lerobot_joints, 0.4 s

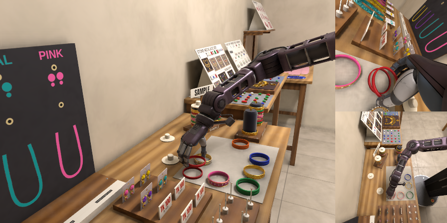R joints 70 25 -98 75 77 -33 -2, 557 0 44, 0 0 -100, 58 82 0, 60, tips 13 3 105, 18 77 105, 3 75 105, -10 71 102, -22 70 93. Torso joints 674. Base. Camera 388 688 454, 33 -89 -32, -94 -34 -4
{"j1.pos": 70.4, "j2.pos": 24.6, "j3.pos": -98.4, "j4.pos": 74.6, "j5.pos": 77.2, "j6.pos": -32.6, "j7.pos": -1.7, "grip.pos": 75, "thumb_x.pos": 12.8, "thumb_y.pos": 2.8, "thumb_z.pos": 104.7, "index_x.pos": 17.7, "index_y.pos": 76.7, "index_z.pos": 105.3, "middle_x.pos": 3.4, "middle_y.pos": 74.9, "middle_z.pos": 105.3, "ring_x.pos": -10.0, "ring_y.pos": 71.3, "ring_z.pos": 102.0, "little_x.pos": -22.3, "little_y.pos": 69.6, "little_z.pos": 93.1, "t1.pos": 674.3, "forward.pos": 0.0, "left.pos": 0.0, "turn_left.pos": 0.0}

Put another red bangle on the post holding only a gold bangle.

{"j1.pos": 76.6, "j2.pos": 43.3, "j3.pos": -99.2, "j4.pos": 95.4, "j5.pos": 78.2, "j6.pos": -35.9, "j7.pos": -0.2, "grip.pos": 56, "thumb_x.pos": 13.5, "thumb_y.pos": 13.5, "thumb_z.pos": 104.7, "index_x.pos": 17.6, "index_y.pos": 69.7, "index_z.pos": 105.5, "middle_x.pos": 3.5, "middle_y.pos": 71.1, "middle_z.pos": 105.1, "ring_x.pos": -10.0, "ring_y.pos": 71.1, "ring_z.pos": 102.0, "little_x.pos": -23.2, "little_y.pos": 72.5, "little_z.pos": 91.6, "t1.pos": 674.3, "forward.pos": 0.0, "left.pos": 0.2, "turn_left.pos": 0.0}
